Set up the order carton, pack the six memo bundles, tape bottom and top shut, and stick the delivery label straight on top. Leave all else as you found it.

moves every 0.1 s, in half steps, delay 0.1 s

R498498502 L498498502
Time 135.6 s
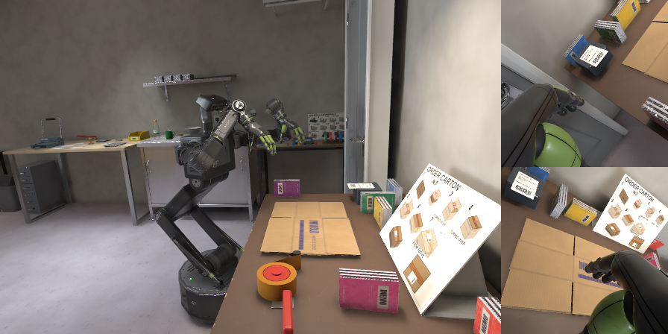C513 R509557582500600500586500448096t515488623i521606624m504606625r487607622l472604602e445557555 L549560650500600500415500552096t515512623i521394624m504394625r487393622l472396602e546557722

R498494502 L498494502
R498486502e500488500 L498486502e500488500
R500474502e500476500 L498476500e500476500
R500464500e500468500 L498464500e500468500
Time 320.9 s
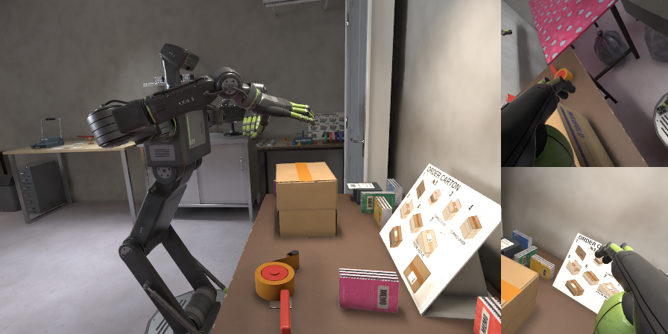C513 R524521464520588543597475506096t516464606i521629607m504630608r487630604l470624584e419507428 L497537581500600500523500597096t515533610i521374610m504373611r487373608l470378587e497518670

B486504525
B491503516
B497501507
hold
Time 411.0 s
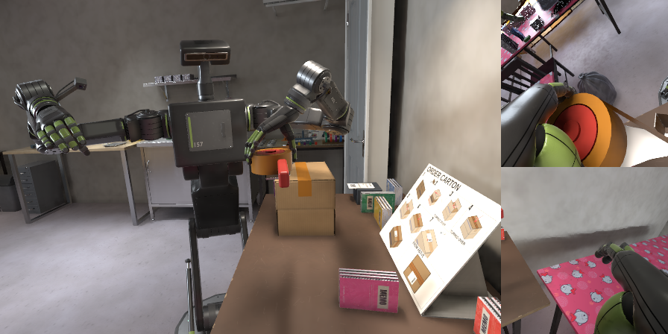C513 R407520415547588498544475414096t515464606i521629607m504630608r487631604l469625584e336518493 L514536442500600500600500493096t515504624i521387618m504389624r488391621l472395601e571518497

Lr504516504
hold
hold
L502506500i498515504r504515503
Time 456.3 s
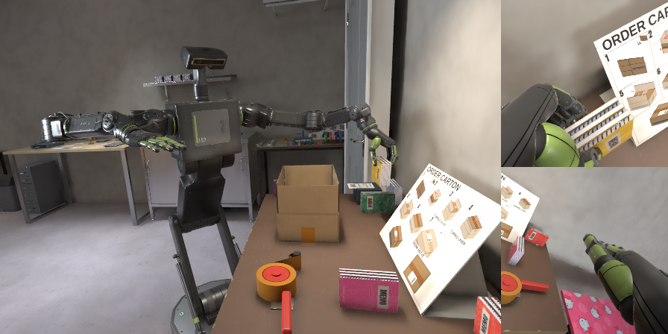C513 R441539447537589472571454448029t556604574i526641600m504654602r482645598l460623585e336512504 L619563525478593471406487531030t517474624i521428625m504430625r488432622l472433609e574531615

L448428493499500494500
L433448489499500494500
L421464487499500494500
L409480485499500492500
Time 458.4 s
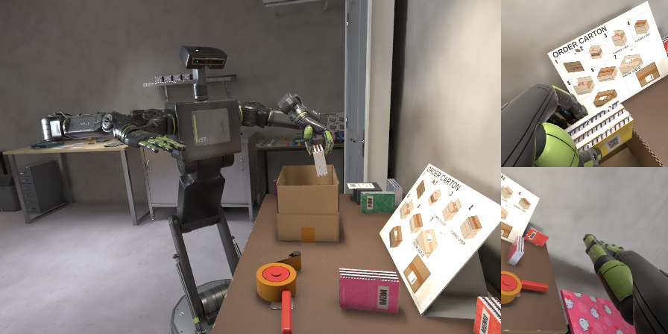C513 R441539447537589472571454447029t556604574i526641600m504654602r482645598l460623585e336512504 L558549513496595468405506530030t516474624i521429625m504430625r487432622l472433609e574532597

L508540499502500500500
L515582494504500499500
L516592490504502499500
L514586488e494526513
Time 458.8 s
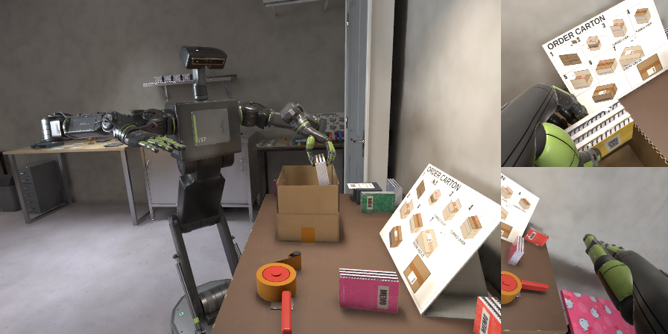C513 R441539447537589472571454447029t556604574i526641600m504654602r482645598l460623585e336512504 L560560512496596471405506531030t515474624i521429625m505430625r487432622l472433609e573536599

L510584489500500500500
L507582493
L503582496
L500584502
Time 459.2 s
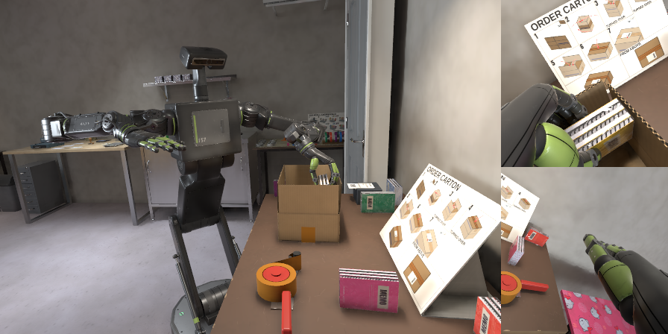C513 R441539447537589472571454447029t556604574i526641600m504654602r482645598l460623585e336512504 L562580509496596471405506531030t515474624i521429625m505430625r487432622l472433609e572542602

L500582502
L500580502e489524505
L500566502
L502550500
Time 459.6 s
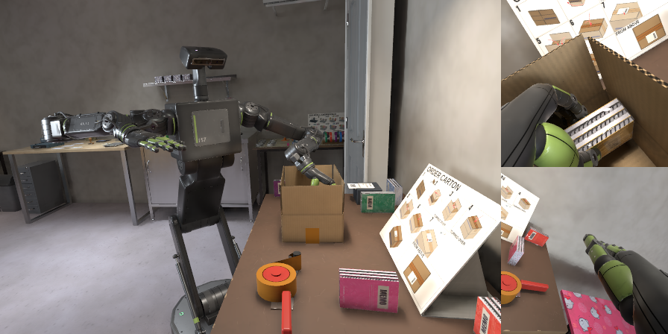C513 R441539447537589472571454447029t556604574i526641600m504654602r482645598l460623585e336512504 L562596509496596471405505531030t515474624i521429625m505430625r487432622l472433609e569549603

L503536496
L505526495
L503512496
hold
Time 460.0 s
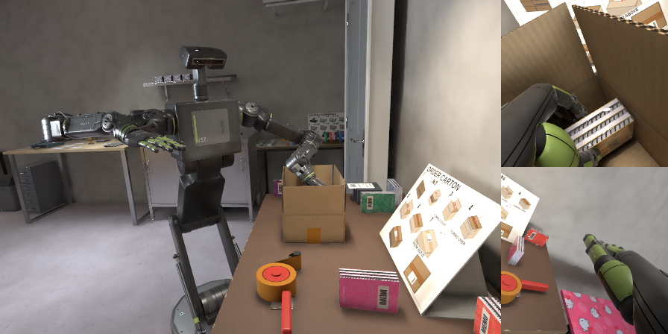C513 R441539447537589472571454447029t556604574i526641600m504654602r482645598l460623585e336512504 L563606508496596471405506531030t515474624i521429625m505430625r487432622l472433609e567552602

hold
L500496502
hold
L500498502t500478493i499513497m500508497r501505499
Lt501500500i500501500m500501500r500501500
Lt500502500i500498500m500498500r500498500l500498500
Lt500503500i500496500m500495500r500495500l500495500
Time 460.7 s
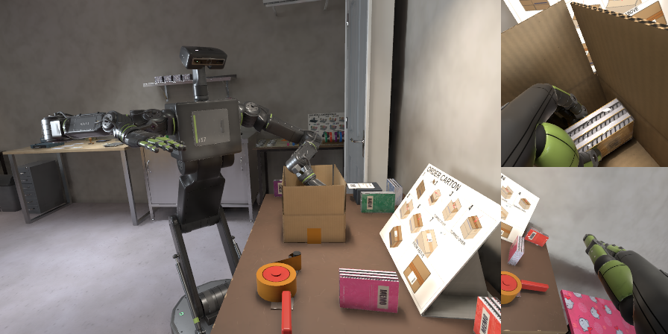C513 R441539447537589472571454447029t556604574i526641600m504654602r482645598l460623585e336512504 L563607508496596471405506531032t515476624i521429625m505430625r488432622l472433609e567553602

Lt499509500i500490500m500490500r500489500l500487500
Lt499509500i500490500m500490500
Lt500506500i500494500m500491500r500495499
L502498502t500501500i500499500m499494499
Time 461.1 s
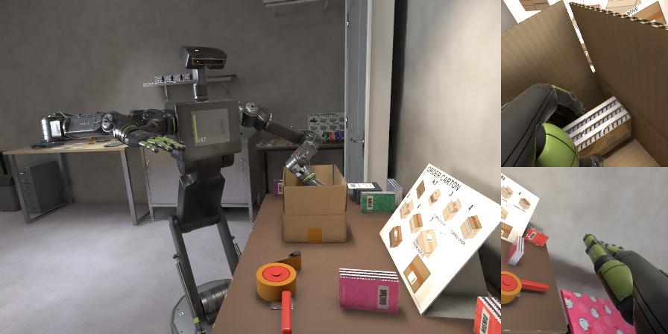C513 R440539447537589472571454447029t556604574i526641600m504654602r482645598l460623585e336512504 L563606508496596471405506531048t515484624i521420626m505422626r487423622l472422610e567553602

L502482502t500498500l501500500
L502456502
L499434504m500499500
L499424504e515468496
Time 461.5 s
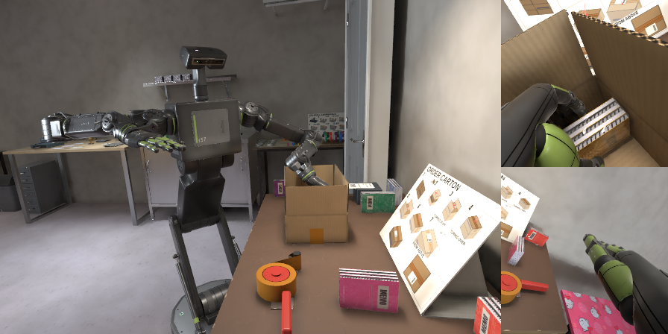C513 R441539447537589472571454447029t556604574i526641600m504654602r482645598l460623585e336512504 L563602508496596471405506531051t515484624i521418625m504417625r488422621l473420610e568551602

L497422506i500503500m500502500
L497416508i500504500m500505500
L497412508i500504500m500505500
L497410510
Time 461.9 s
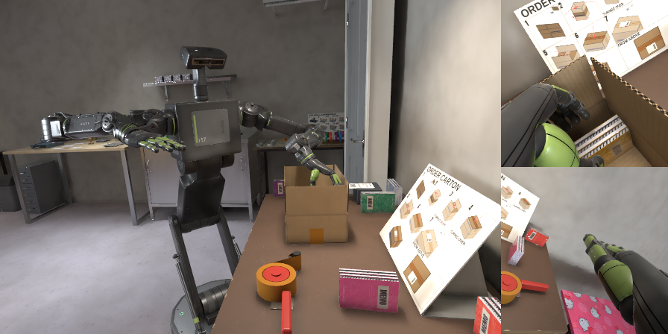C513 R441539447537589472571454447029t556604574i526641600m504654602r482645598l460623585e336512504 L563588508496596471405506531050t515484624i521420626m504418625r487422621l473420610e571545602

L495410509
L497410510e510464487
L497430508e509470491
L499466506
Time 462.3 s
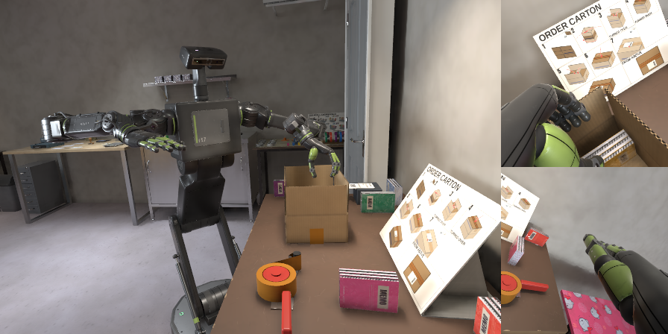C513 R441539447537589472571453448029t556604574i526641600m504654602r482645598l460623585e336512504 L562566510496596471405506531046t515484624i521423626m504422625r488422621l473420610e573538600

L500492502
hold
hold
B503500500
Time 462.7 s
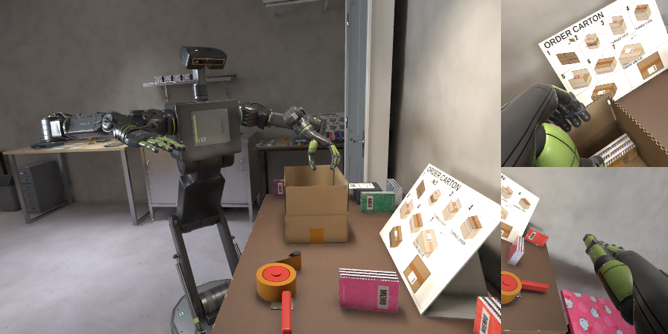C513 R441539447537589472571454447029t556604574i526641600m504654602r482645598l460623585e336512504 L562561511496596471405506531046t515484624i521423626m504422625r488422621l473420610e573536599

B510499500
L500500500 B521497501
B532495501
B542494501
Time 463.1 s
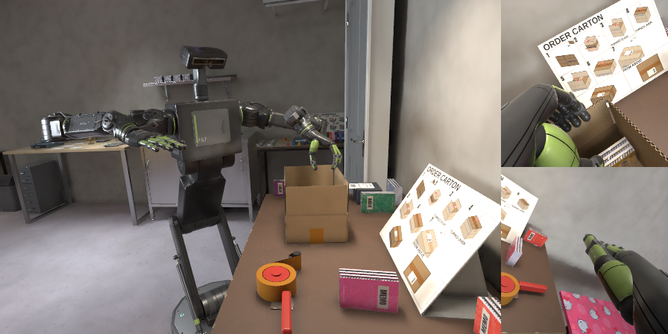C513 R442539444538588472571453448029t556604574i526641600m504654602r482645598l460623585e338512500 L563561508497595470405506531046t515484624i521423626m504422625r488422621l473420610e575536595

B549494501
B552493502
B553493502
B552493502
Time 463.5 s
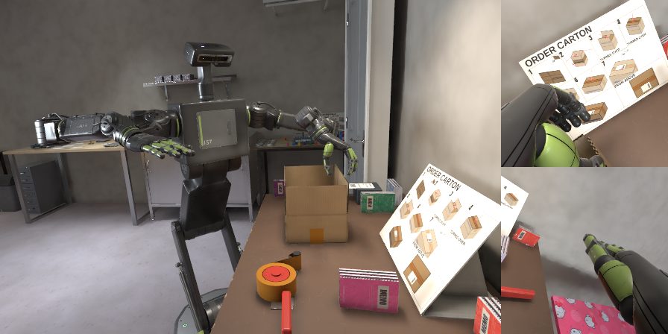C513 R450539427537589472571453448029t556604574i526641600m504654602r482645598l460623585e347512480 L571561491496596471405506531046t515484624i521423626m504422625r488422621l473420610e584536577

B549493501
B542494501
B534496501
B524497501
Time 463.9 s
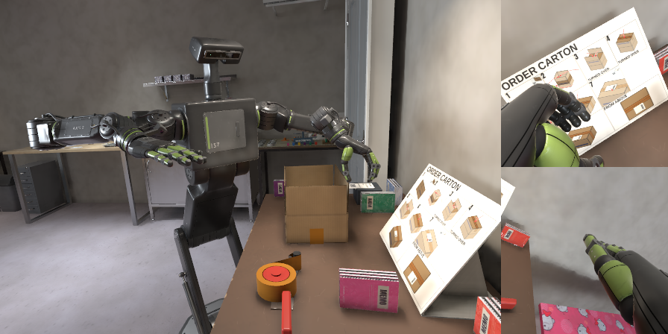C513 R461540404537589473572454448029t556604574i526641600m504654602r482645598l460623585e356512461 L582562469496596471405505530046t515484624i521423626m504422625r488422621l473420610e592536558

B512498500
hold
hold
hold
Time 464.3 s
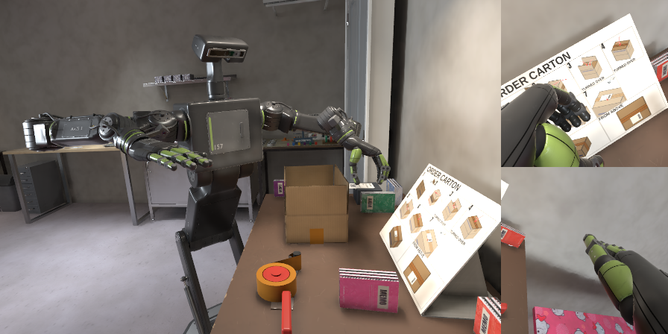C513 R464540398538589473572454448029t556604574i526641600m504654602r482645598l460623585e358511455 L585562463496596471405505530046t515484624i521423626m504422625r488422621l473420610e595536553

hold
hold
hold
hold
